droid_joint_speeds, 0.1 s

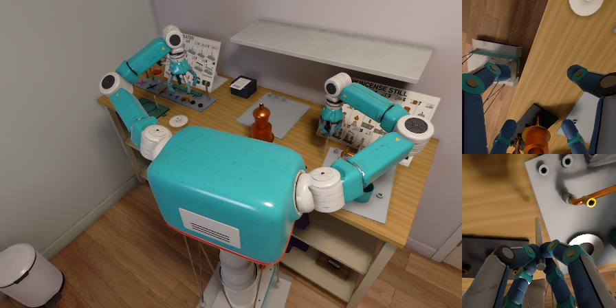R joints 84 59 -65 102 -83 96 39, 463 -228 1042, 1 -1 -100, -93 -37 -1, 4, tips 0 -8 123, 10 0 123, 0 10 124, -8 0 123. L joints 80 83 -43 104 -70 115 100, 393 382 1177, 0 0 -100, 57 82 0, 80, tips 0 47 123, 47 0 123, 0 -46 123, -47 0 123. Torso joints 451. Base. Camera -469 -287 1798, 63 35 -70, 41 -91 -8

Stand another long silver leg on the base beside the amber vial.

[0.04, -0.15, 0.01, 0.64, 0.05, -0.06, 0.80, 1.00, 0.000, 0.000, 0.000, 0.000, 0.000, 0.000, 0.000, 0.000, 0.000, 0.000, 0.000, 0.000, 0.00, 0.00, 0.00, 0.00, 0.00, 0.00, 0.01, 0.37, 0.000, 0.000, 0.000, 0.000, 0.000, 0.000, 0.000, 0.000, 0.000, 0.000, 0.000, 0.000, 0.000, 0.000, 0.000, 0.00]
